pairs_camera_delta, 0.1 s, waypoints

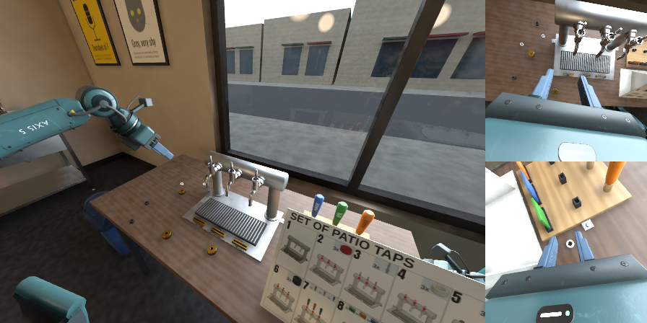R 466 351 498, -50 36 79, 71 -35 61, 34. L -257 -29 527, 32 51 80, 79 32 -52, 48. Base. Head 15 30. Camera 607, 0 -86 -51

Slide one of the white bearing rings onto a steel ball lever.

R: position x=+0 y=+11 z=+6 rotation rx=+0.1 ry=+0.1 rz=-0.2 | L: rotation rx=-0.1 ry=+0.1 rz=+0.1 | base forward=+0 left=+0 turn_left=+0.0
